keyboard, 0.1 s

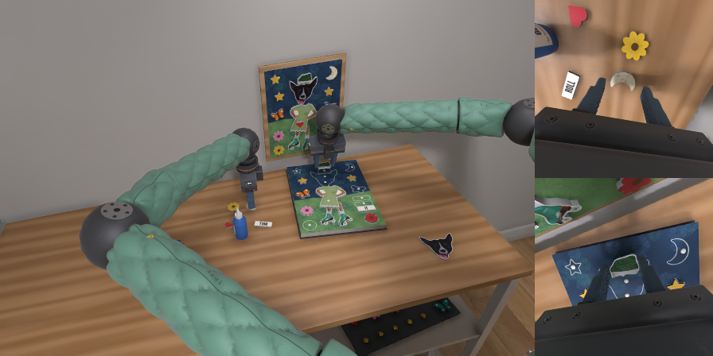R 144 784 1037, -2 97 25, 100 0 10, 45. L -105 799 895, 0 100 0, -10 0 99, 57. Base. Camera 835, -4 63 78, 100 7 0

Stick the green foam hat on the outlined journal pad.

R> f5 x5 L> f5
